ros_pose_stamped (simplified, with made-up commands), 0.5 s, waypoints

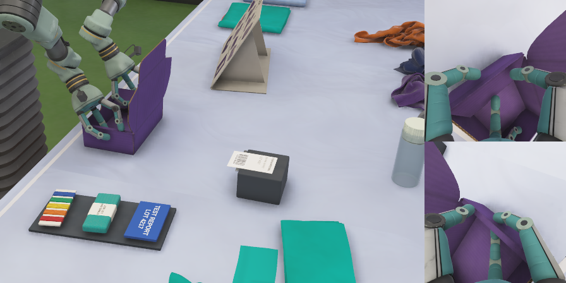R 543 -116 850, 62 -27 -74, -77 -6 -63, 32, tips 0 -47 145, 9 -1 145, -14 8 145. L 549 104 865, 53 3 -85, 84 6 53, 57, tips 0 35 136, 30 -17 136, -34 -19 137. Base. Camera 1157 -1377 1656, -21 83 -51, 97 26 3
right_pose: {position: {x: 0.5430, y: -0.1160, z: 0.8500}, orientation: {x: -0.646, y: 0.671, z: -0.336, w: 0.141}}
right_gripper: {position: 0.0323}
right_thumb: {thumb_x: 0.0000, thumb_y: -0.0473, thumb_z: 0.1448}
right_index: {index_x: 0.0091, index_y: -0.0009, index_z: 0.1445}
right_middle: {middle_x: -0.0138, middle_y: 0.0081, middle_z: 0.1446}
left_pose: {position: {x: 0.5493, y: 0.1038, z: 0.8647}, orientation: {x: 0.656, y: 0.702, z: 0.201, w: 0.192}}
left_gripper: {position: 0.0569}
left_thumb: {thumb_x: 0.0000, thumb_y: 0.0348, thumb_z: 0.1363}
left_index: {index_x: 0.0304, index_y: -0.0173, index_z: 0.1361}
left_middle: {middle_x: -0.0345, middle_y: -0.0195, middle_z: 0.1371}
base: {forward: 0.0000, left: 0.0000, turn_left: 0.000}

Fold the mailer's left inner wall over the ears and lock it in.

right_pose: {position: {x: 0.5441, y: -0.1170, z: 0.8435}, orientation: {x: -0.649, y: 0.673, z: -0.329, w: 0.131}}
right_gripper: {position: 0.0177}
right_thumb: {thumb_x: 0.0000, thumb_y: -0.0404, thumb_z: 0.1449}
right_index: {index_x: -0.0042, index_y: -0.0029, index_z: 0.1379}
right_middle: {middle_x: -0.0094, middle_y: 0.0092, middle_z: 0.1434}
left_pose: {position: {x: 0.5520, y: 0.1083, z: 0.8617}, orientation: {x: 0.650, y: 0.708, z: 0.206, w: 0.183}}
left_gripper: {position: 0.0483}
left_thumb: {thumb_x: 0.0000, thumb_y: 0.0345, thumb_z: 0.1358}
left_index: {index_x: 0.0224, index_y: -0.0133, index_z: 0.1401}
left_middle: {middle_x: -0.0268, middle_y: -0.0150, middle_z: 0.1407}
